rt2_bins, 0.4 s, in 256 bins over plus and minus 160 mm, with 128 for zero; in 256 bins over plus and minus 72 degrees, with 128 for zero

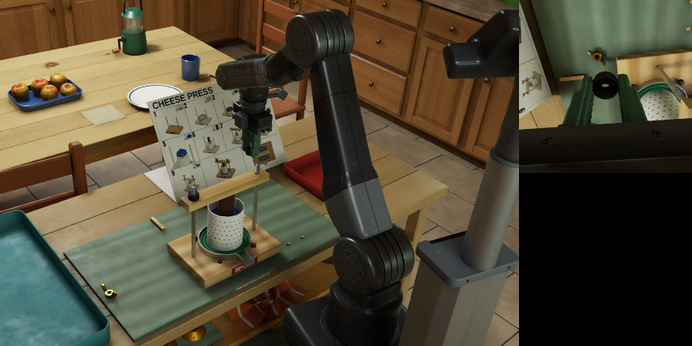R 606 14 223, 0 0 -100, -98 -21 0, 25. Base. Camera -659 626 1044, 75 -38 -54, -42 -91 6

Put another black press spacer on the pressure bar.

0 74 144 176 128 128 128 255 128 128 128
